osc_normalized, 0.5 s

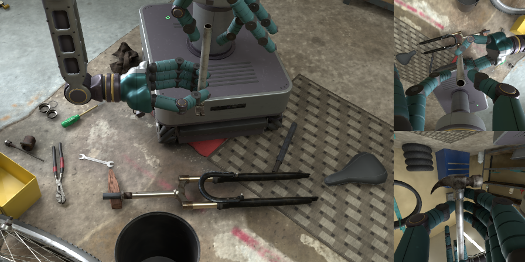R 490 -167 515, 10 99 -5, -99 10 2, 14, tips 0 -23 231, 37 19 234, 0 19 234, -37 19 234. L 494 -161 716, 0 0 -100, -33 -95 0, 42, tips 0 36 232, 37 -161 209, 0 -34 235, -37 -164 207. Camera 1372 -420 1402, -62 18 -76, 20 98 7

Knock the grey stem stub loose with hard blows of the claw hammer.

[0.000, 0.000, 0.000, 0.000, 0.000, 0.000, 1.00, 0.000, 0.000, 0.000, 0.000, 0.000, 0.000, 0.000, 0.000, 0.000, 0.000, 0.000, 0.000, 0.000, 0.000, 0.000, 0.000, 0.000, 0.000, 0.75, 0.000, -0.039, -0.001, 0.000, 0.006, 0.005, 0.000, 0.047, 0.000, 0.000, 0.000, 0.000]
